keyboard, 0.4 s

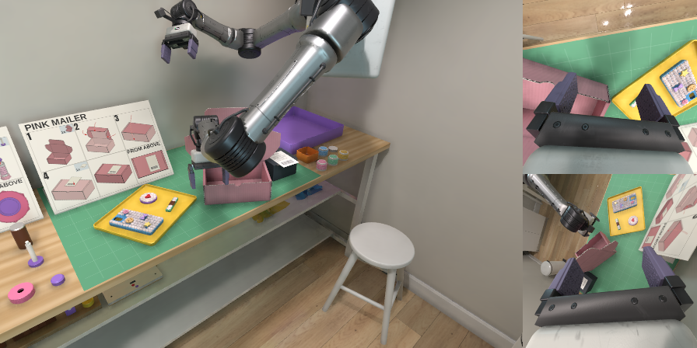R -276 219 1145, -3 71 -70, -93 23 27, 94. L -147 546 857, 5 96 -26, -93 -5 -36, 94. Base. Camera 664, 2 51 86, 100 -3 0

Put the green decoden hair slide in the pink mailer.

L> a23 f7 s5 k2 e16 j3
